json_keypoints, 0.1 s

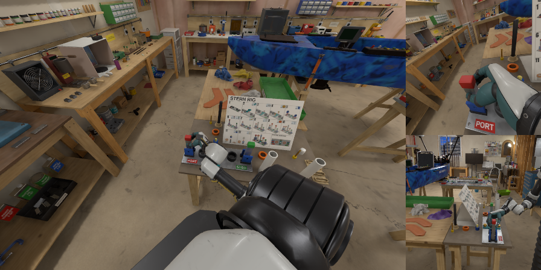R 460 -317 979, 68 43 -59, 57 -82 6, 20, tips 16 29 125, 24 64 125, 7 64 125, -10 43 56, -22 42 51. Base. Head -41 47. Camera 50 -57 1546, 51 -45 -73, -66 -75 0
{"arm": {"points": [378.4, -369.0, 1050.1, 448.6, -300.6, 978.0, 471.5, -333.2, 980.5], "thumb": [15.6, 28.8, 124.6], "index": [23.8, 63.6, 124.8], "middle": [6.8, 63.8, 125.0], "ring": [-9.8, 42.5, 55.9], "little": [-22.0, 41.8, 51.0]}, "base": [0.0, 0.0, 0.000], "head": [-0.720, 0.817]}

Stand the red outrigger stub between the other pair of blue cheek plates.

{"arm": {"points": [378.4, -368.9, 1050.0, 445.2, -295.7, 977.5, 474.9, -338.0, 980.7], "thumb": [15.6, 23.4, 124.7], "index": [23.9, 70.3, 124.9], "middle": [6.8, 69.4, 125.1], "ring": [-9.8, 39.5, 58.9], "little": [-22.0, 41.8, 54.0]}, "base": [-0.2, -0.2, 0.000], "head": [-0.717, 0.818]}
